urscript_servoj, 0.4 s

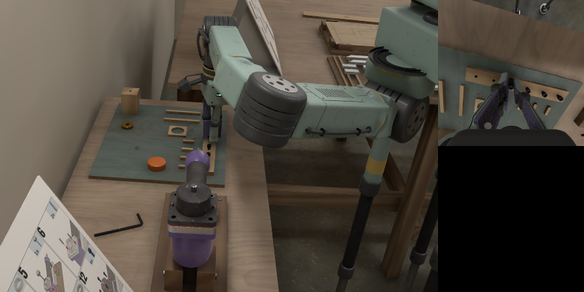R joints -24 104 82 127 74 87 -96, 508 -247 41, 0 0 -100, 12 99 0, 9. Torso joints 581. Camera 898 758 666, -32 -79 -52, -94 34 6
servoj([-0.4242, 1.8231, 1.4370, 2.2164, 1.2916, 1.5267, -1.6804])
rq_move(236)
set_torso([0.581])

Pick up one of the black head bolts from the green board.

servoj([-0.4242, 1.8307, 1.4227, 2.2104, 1.2770, 1.5347, -1.6775])
rq_move(255)
